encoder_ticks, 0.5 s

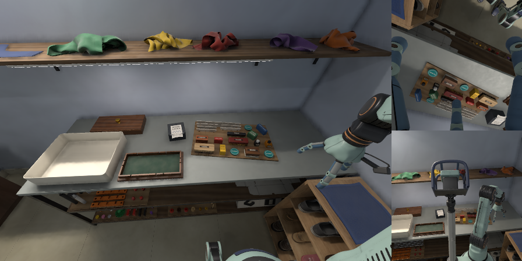R joints 36 8 113 3 56 -127, 334 -237 316, 0 0 -100, 0 100 0, 142, tips 0 -82 147, 71 41 147, -71 41 147. Torso joints 321. Base. Head 2 45. Camera 47 212 775, 71 3 -71, 4 -100 0
2457,2135,3337,2081,2683,597,142,0,-82,147,71,41,147,-71,41,147,321,0,0,2048,2073,2562

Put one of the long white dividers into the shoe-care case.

2459,2133,3340,2081,2683,595,142,0,-82,147,71,41,147,-71,41,147,321,125,15,2101,2073,2562
